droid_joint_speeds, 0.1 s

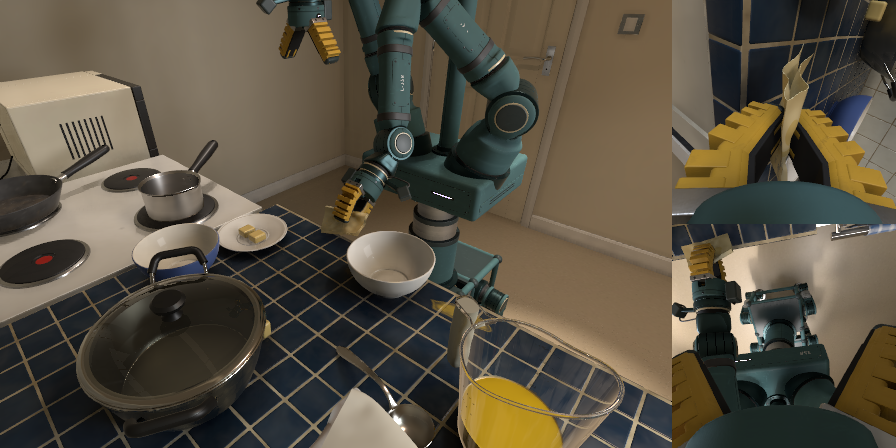R joints -20 12 7 97 -19 81 32, 455 -92 334, 0 0 -100, 0 -100 0, 87. L joints -65 57 -50 138 8 -38 116, 512 55 46, 80 -1 -60, 60 0 80, 0. Torso joints 117. Camera 1022 540 456, -61 -61 -51, -70 72 -2

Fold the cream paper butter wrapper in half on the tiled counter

[0.00, 0.00, 0.00, 0.00, 0.00, 0.00, 0.00, 0.00, 0.00, 0.00, 0.00, 0.00, 0.00, 0.00, 0.00, 1.00, 0.000]
